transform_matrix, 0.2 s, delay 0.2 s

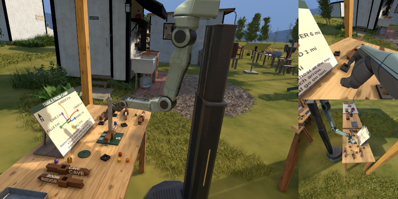R 584 -318 88, 56 8 -82, 19 -98 3, 36, tips 20 18 149, 20 94 150, 8 53 89, -13 49 80. Base. Camera 326 1083 740, -6 -94 -33, -100 5 5
matrix: 0.807 0.185 0.561 0.584 0.169 -0.982 0.081 -0.318 0.566 0.030 -0.824 0.088; gripper: 0.036; thumb: 0.020 0.018 0.149; index: 0.020 0.094 0.150; middle: 0.008 0.053 0.089; ring: -0.013 0.049 0.080
base: 0.000 0.000 0.000

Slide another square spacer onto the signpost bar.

matrix: 0.819 0.019 0.574 0.596 0.035 -0.999 -0.018 -0.340 0.573 0.035 -0.819 0.083; index: 0.020 0.095 0.150; ring: -0.013 0.048 0.079
